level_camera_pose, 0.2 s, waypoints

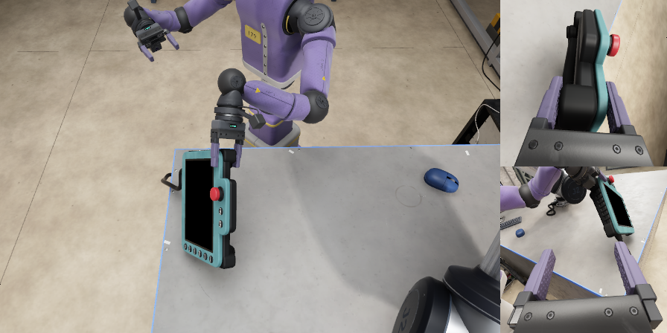R -240 619 839, 57 7 -82, -82 9 -56, 68. L -54 658 485, -8 65 -75, -83 -47 -31, 46. Camera 952, 0 81 58, 100 0 0
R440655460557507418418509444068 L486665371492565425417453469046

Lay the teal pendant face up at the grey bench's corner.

R441655460557507418418508444068 L501675381484553417434431469036
